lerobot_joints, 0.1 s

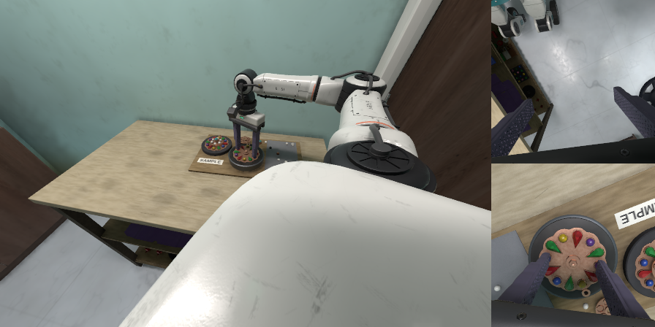R joints 81 91 -82 97 -90 89 -74, 365 -536 71, 0 0 -100, 99 -17 0, 75. L joints -23 146 49 67 136 -115 23, 414 311 454, 0 0 -100, 0 100 0, 128. Torso joints 329. Base. Head -61 43. Camera 108 -70 484, 36 -64 -68, -87 -49 0
{"right_j1.pos": 81.2, "right_j2.pos": 90.6, "right_j3.pos": -82.4, "right_j4.pos": 97.0, "right_j5.pos": -90.1, "right_j6.pos": 88.8, "right_j7.pos": -74.0, "right_grip.pos": 58, "left_j1.pos": -23.1, "left_j2.pos": 146.5, "left_j3.pos": 48.9, "left_j4.pos": 66.5, "left_j5.pos": 136.1, "left_j6.pos": -114.8, "left_j7.pos": 23.2, "left_grip.pos": 100, "t1.pos": 329.0, "forward.pos": 0.0, "left.pos": 0.0, "turn_left.pos": 0.0, "pan.pos": -60.9, "tilt.pos": 42.9}

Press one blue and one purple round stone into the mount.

{"right_j1.pos": 79.9, "right_j2.pos": 90.5, "right_j3.pos": -83.9, "right_j4.pos": 96.7, "right_j5.pos": -90.2, "right_j6.pos": 86.0, "right_j7.pos": -74.2, "right_grip.pos": 58, "left_j1.pos": -23.6, "left_j2.pos": 147.4, "left_j3.pos": 49.0, "left_j4.pos": 65.4, "left_j5.pos": 136.3, "left_j6.pos": -115.2, "left_j7.pos": 23.0, "left_grip.pos": 100, "t1.pos": 327.6, "forward.pos": -0.1, "left.pos": 0.0, "turn_left.pos": 0.0, "pan.pos": -60.9, "tilt.pos": 42.9}
